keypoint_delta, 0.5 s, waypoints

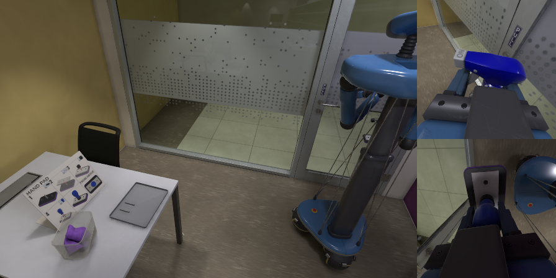R 1357 1076 1666, 4 97 24, -9 24 -97, 46. L 1122 816 1838, -51 41 76, 83 0 56, 62. Base. Camera 1281, 0 56 83, 100 0 0

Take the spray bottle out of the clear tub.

R499499499499502491501498510 L498499499497500498505500503 B502484489
